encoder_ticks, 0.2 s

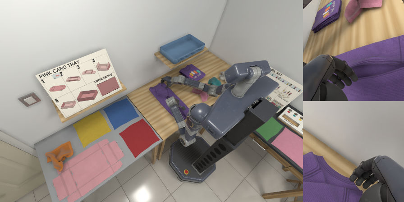R joints 13 38 -52 70 4 -50 40, 640 -41 65, 21 11 -97, 97 8 22, 46, tips 15 17 124, 21 78 125, 4 78 126, -12 79 121, -28 80 110. L joints -14 3 7 115 29 -97 -51, 359 75 89, 0 5 -100, -38 92 5, 42, tips 15 -19 124, 21 -75 125, 4 -75 125, -12 -76 121, -28 -77 110. Torso joints 583. Base. Camera -94 700 1225, 45 -36 -81, -60 -80 2
2196,2476,1460,2842,2094,1483,2499,46,15,17,124,21,78,125,4,78,126,-12,79,121,-28,80,110,1884,2080,2124,3361,2375,939,1465,42,15,-19,124,21,-75,125,4,-75,125,-12,-76,121,-28,-77,110,583,0,0,2048

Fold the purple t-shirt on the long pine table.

2219,2489,1461,2809,2150,1525,2441,46,15,16,124,21,77,125,4,78,126,-12,78,121,-28,80,110,1904,2095,2144,3344,2381,963,1491,42,15,-18,124,21,-75,125,4,-75,125,-12,-76,121,-28,-77,110,583,0,0,2048
